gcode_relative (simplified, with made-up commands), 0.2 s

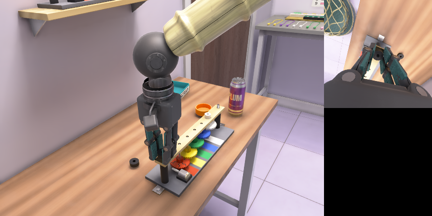R 637 160 111, 0 0 -100, 96 30 0, 23. Camera 294 456 488, 65 -57 -50, -69 -72 -6

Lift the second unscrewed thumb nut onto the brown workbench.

G91 G1 X0.0 Y0.0 Z0.0 A-0.1 B0.0 C21.8 S0.3
